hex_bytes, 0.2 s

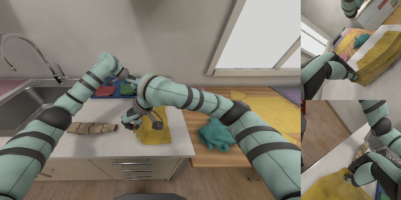R -60 348 216, 14 98 10, -99 14 0, 1, tips 14 35 103, 17 47 104, 3 49 105. L -59 342 414, 14 99 0, -99 14 0, 0, tips 13 -36 106, 14 -44 106, 3 -37 104. Base. Head 0 35. Camera 1365, 0 68 73, 100 0 0

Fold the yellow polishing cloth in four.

8017AF825800800800FE88008008008008008008008008008087A4830800800800FFF800800800800800800800800800800800800800800
